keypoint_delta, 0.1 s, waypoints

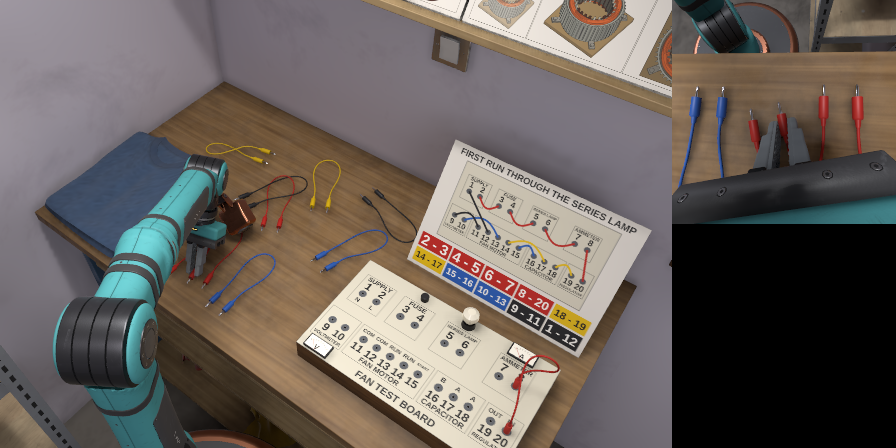R -329 1137 866, -19 87 -46, -93 0 38, 11. Camera 1153, 0 75 66, 100 1 0

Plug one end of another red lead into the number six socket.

R500494500490500506510500498
